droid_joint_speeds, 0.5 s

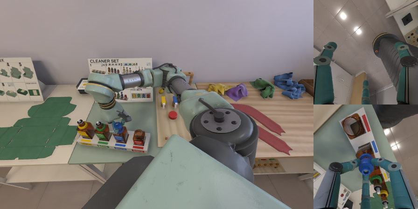R joints 66 44 -68 122 -150 130 139, 415 -201 165, 1 -1 -100, 39 92 -1, 29, tips 0 -22 146, 20 11 147, -19 11 146. L joints 138 85 -112 124 -126 141 -74, 304 430 348, 0 0 -100, 50 -87 0, 142, tips 0 82 147, 71 -41 147, -71 -41 147. Torso joints 424. Base. Head -52 47. Camera 73 -61 658, 41 -54 -74, -79 -61 0

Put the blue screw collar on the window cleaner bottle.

[0.21, 0.06, -0.29, 0.01, 0.28, -0.36, -1.33, 0.72, 0.000, -0.029, 0.006, 0.033, 0.017, 0.009, -0.031, 0.019, 0.009, 0.00, 0.00, 0.00, 0.00, 0.00, 0.00, 0.00, 0.00, 0.000, 0.000, 0.000, 0.000, 0.000, 0.000, 0.000, 0.000, 0.000, 0.000, 0.000, 0.000, 0.000, 0.00, 0.00]
